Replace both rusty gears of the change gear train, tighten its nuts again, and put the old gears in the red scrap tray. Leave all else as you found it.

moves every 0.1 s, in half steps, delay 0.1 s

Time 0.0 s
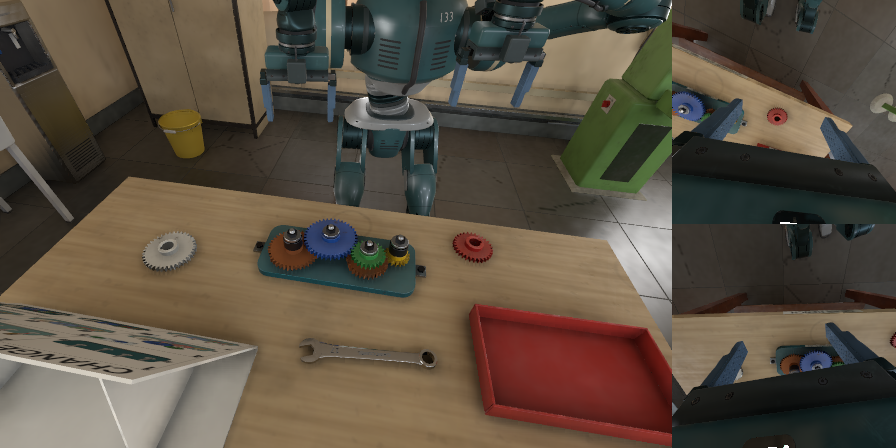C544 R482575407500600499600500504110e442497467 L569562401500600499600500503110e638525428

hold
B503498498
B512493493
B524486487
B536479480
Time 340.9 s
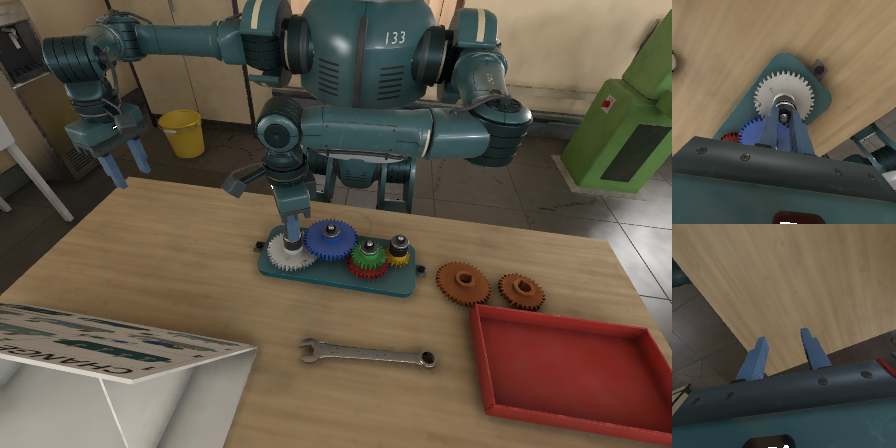C544 R401596381500600500460500408046e381553452 L481607357500600500478500598016e556554358

L500500500502612501500
L500500500500614500500
L500500500500614500500
L500500500502614501500
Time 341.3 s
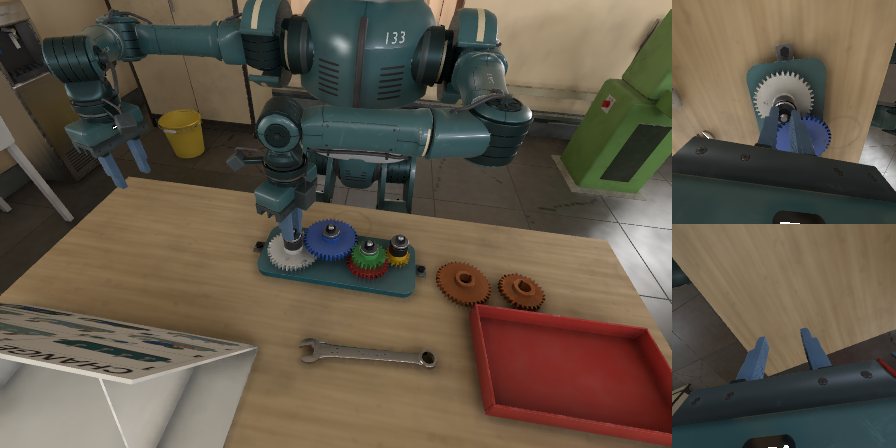C544 R401596381500600500460500408046e381553452 L481607357500600500557500582016e556554358

L500500500502614501500
L500500500500612500500
L500500500500614500500
L500500500500614500500
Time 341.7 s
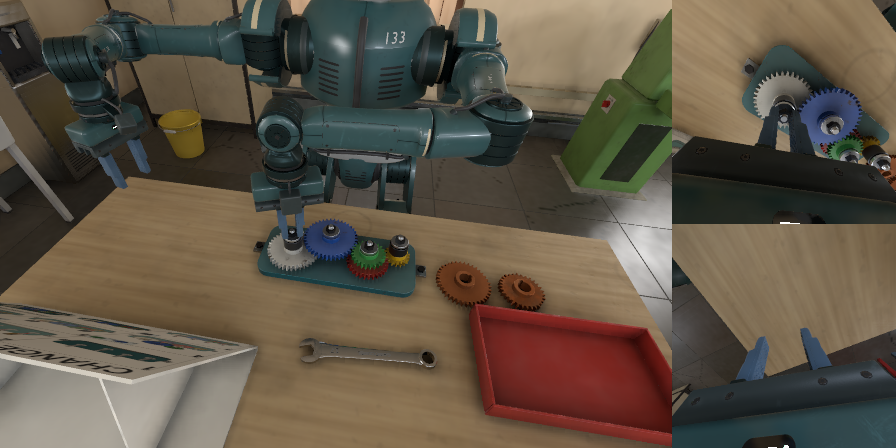C544 R401596381500600500460500408046e381553452 L481607357500600500599500513016e556554358

L500500500500616500500
L500500500500616500500
L502500501500614500500
L502500501501612498500
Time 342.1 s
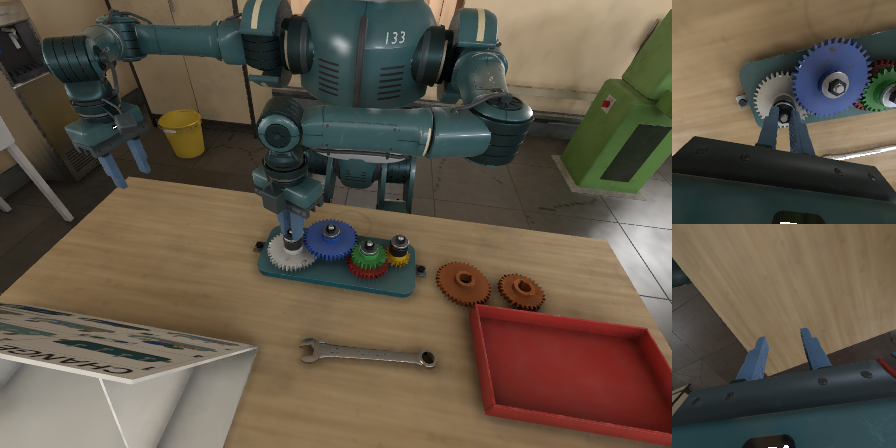C544 R401596381500600500460500408046e381553452 L481607357500600500576500435016e556553358

L502500501501594498500
L500500500500570500515
L500500500500538500508
hold
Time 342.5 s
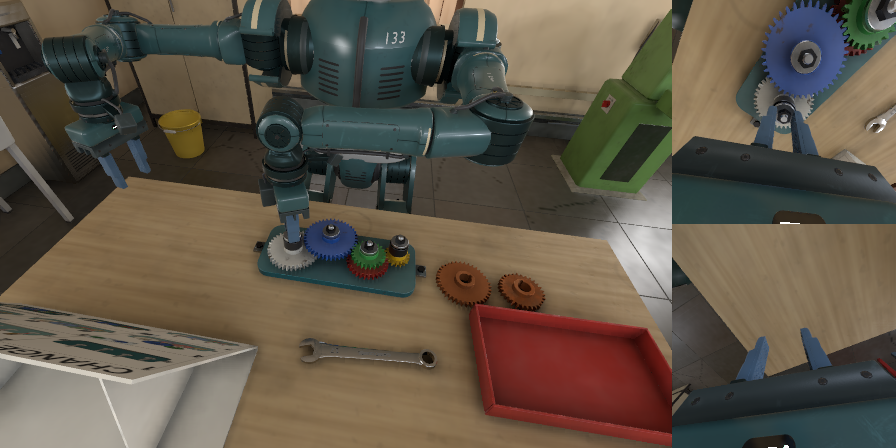C544 R401596381500600500460500408046e381553452 L481607357500600499525499403026e556553358

hold
L500500500500492500500
L500500500500454500500
L500500500500412500500
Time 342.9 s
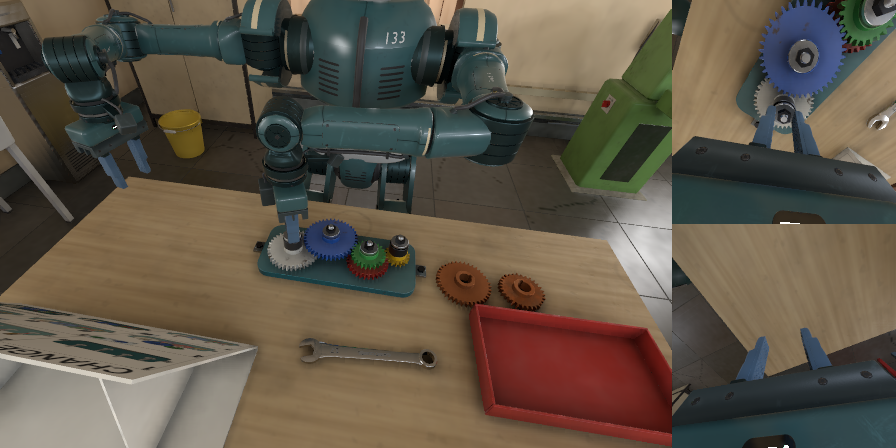C544 R401596381500600500460500408046e381553452 L481607357500600500535500406024e556553358

L500500500500388500500
L500500500500384500500
L500500500500386500500
L500500500500384500500
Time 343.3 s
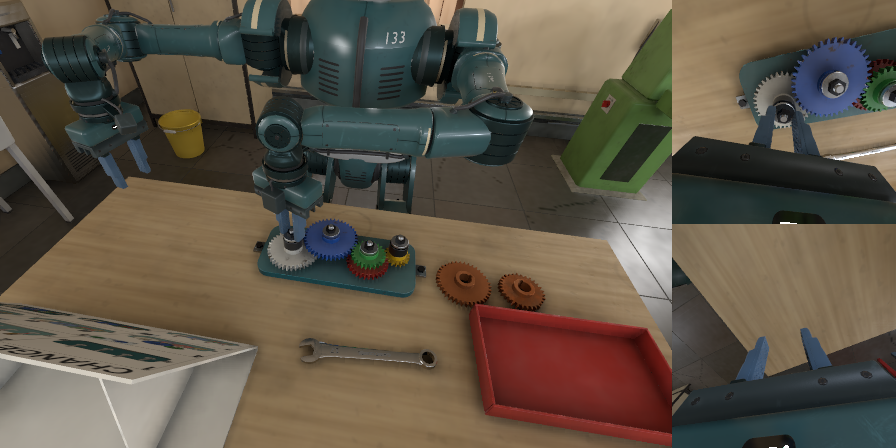C544 R401596381500600500460500408046e381553452 L481607357500600500588500453024e556553358

L500500500500386500500
L500500500500388500500
L500500500500386500500
L500500500500386500500e500506500
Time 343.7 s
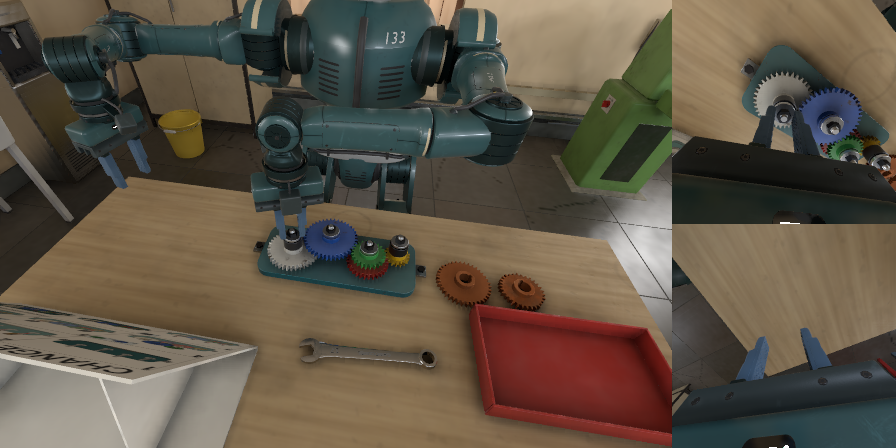C544 R401596381500600500460500408046e381553452 L481607357500600500591500542024e556553358

L500500500500384500500
L500500500498386499500
L500500500498386499500
L500500500500386500500
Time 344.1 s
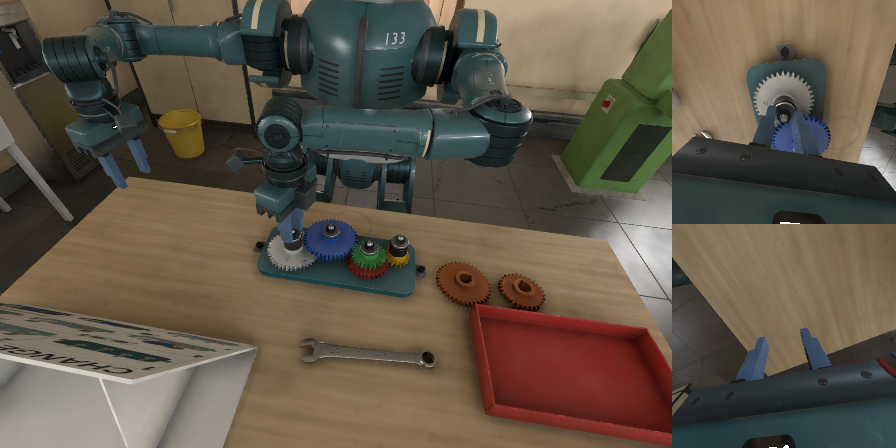C544 R401596381500600500460500408046e381553452 L481607357500600500538500592024e556554358

L500500500500388500500
L502500501500388500500
L502500501498386499500
L500500500498386499500
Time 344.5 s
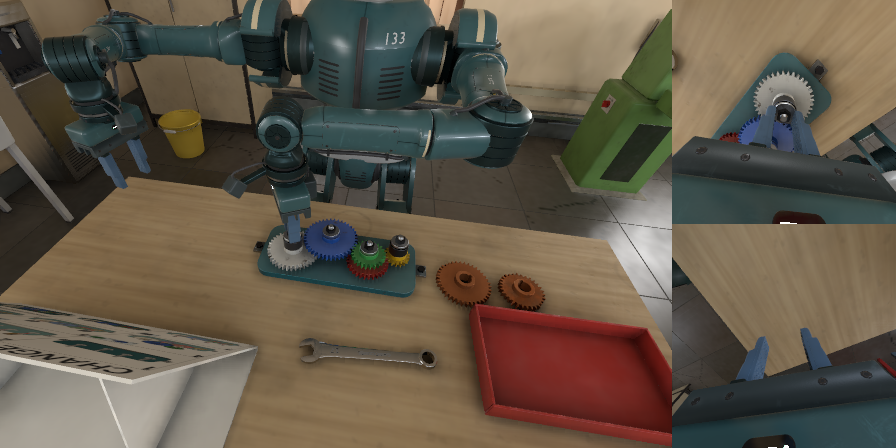C544 R401596381500600500460500408046e381553452 L481607357500600500457500590024e556554358

L500500500500386500500e497510500
L500500500500388500500
L500500500500388500500
L498500499498384499500
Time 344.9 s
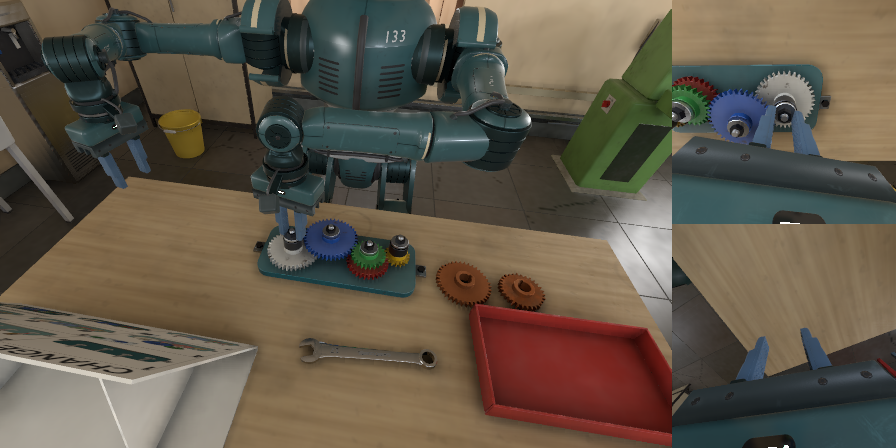C544 R401596381500600500460500408046e381552452 L481607357500600500405500530024e556555358

L500500500500384500500
L500500500500388500500
L500500500500406500500
L499500502500430500500
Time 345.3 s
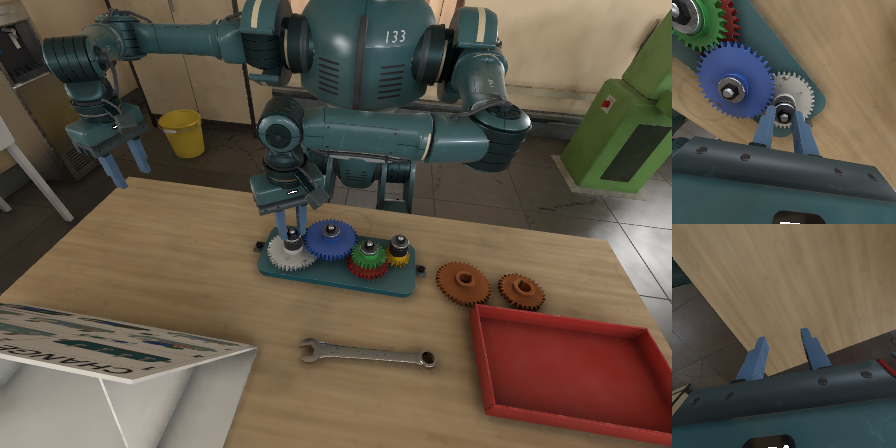C544 R401596381500600500460500408046e381552453 L481607357500600500413500451024e556556358

L500500500500462500500
hold
hold
L500500500501500498485
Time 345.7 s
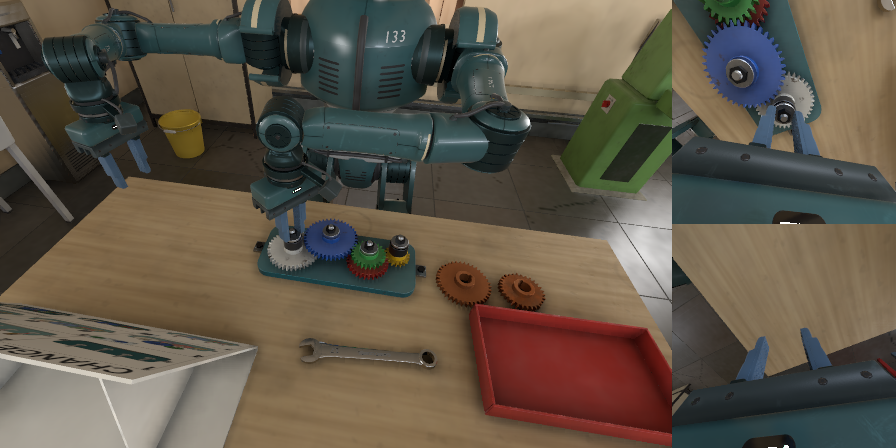C544 R401596381500600500460500408046e381552453 L481607357500600500427500431024e556556358

hold
hold
hold
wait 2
L500500500500548500500
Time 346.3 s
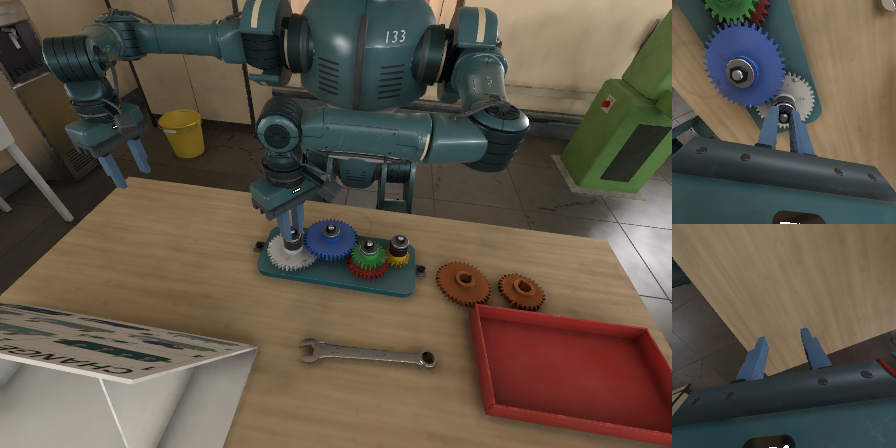C544 R401596381500600500460500408046e381552453 L481607357500600500427500431016e556556359

L500500500499594502500
L500500500499612502500
L500500500500612500500
L500500500500614500500
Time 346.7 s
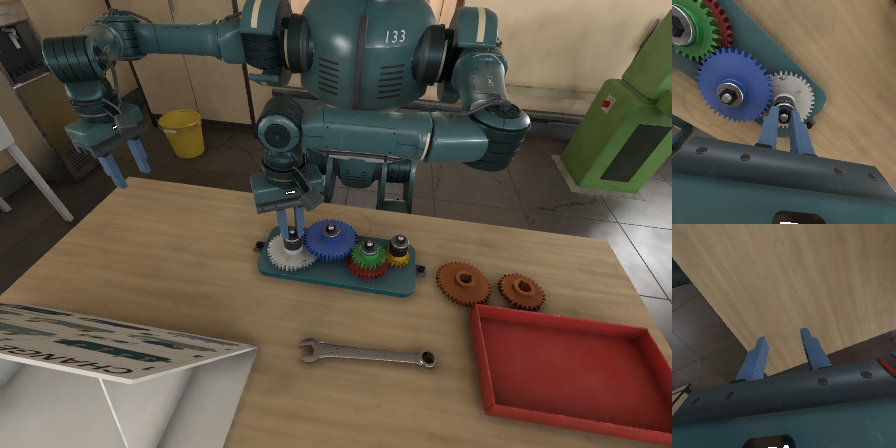C544 R401596381500600500460500408046e381552453 L481607357500600500401500488016e556555359

L500500500500614500500
L500500500502614501500
L500500500502616501500
L500500500500614500500
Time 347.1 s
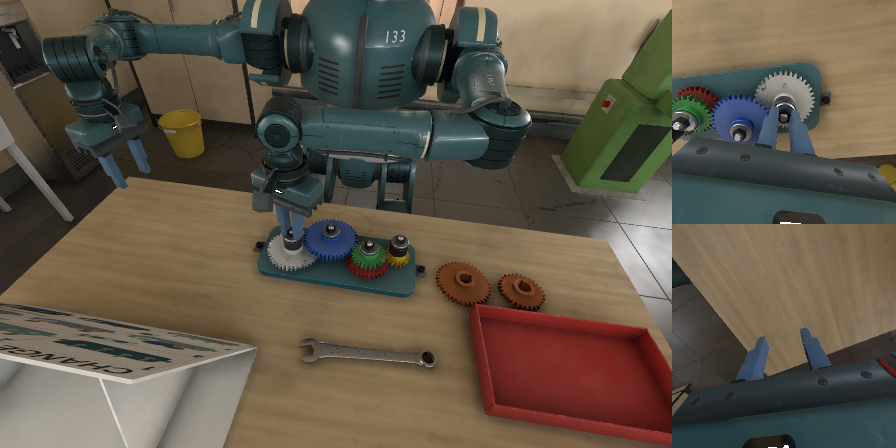C544 R401596381500600500460500408046e381552453 L481607357500600500418500558016e556555358

L500500500500614500500
L500500500502614501500
L500500500502614501500
L500500500500614500500
